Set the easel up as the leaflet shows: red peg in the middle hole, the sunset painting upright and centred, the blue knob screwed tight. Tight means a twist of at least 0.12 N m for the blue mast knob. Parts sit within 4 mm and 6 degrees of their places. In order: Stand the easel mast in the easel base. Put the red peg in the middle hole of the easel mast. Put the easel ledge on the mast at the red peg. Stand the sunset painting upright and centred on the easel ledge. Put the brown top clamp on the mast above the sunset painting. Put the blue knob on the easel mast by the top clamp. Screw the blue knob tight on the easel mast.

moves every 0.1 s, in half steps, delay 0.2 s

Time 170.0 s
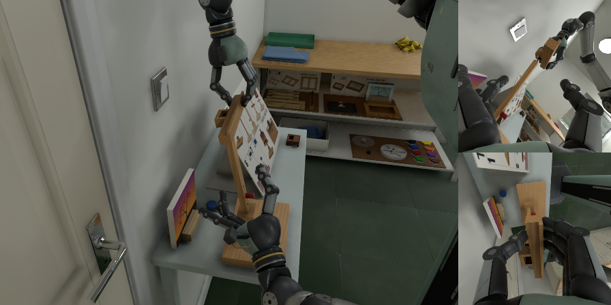C533 R502586442522596485595475481020t500481645i523519646m500519646r477519647e551500491 L504611391471459586571430491089t500554645i523398629m500448647r477405635e590605290

R505508502e501500502
R505506502498502501500e499504503
R505508502e499506503
R504508500498500501500
R504508500
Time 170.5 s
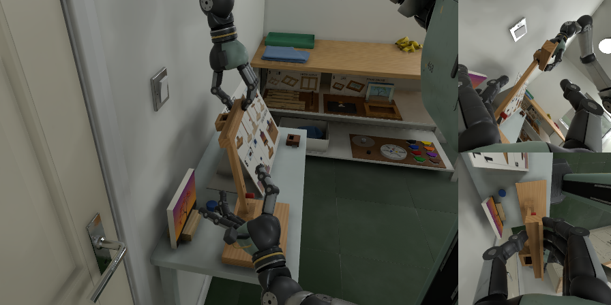C533 R503589442522596483595475480020t500481645i523519646m500519646r477519647e552501492 L504611391471459586571430491089t500554645i523398629m500448647r477405635e590605290

R504508500
R505508502
R506508500
R506508500
R504506500
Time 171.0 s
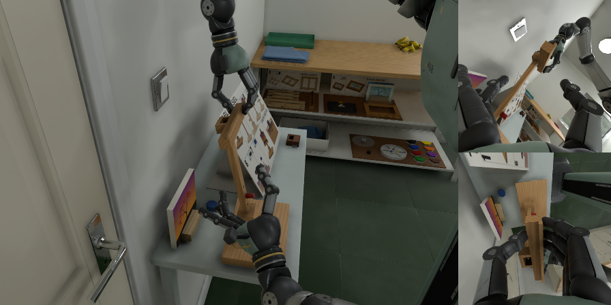C533 R504592442522596482595475481020t500481645i523519646m500519646r477519646e551502493 L504611391471459587571430491089t500554645i523398629m500448647r477405635e590605290

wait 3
R503498501
hold
R503498503
R504498505
hold
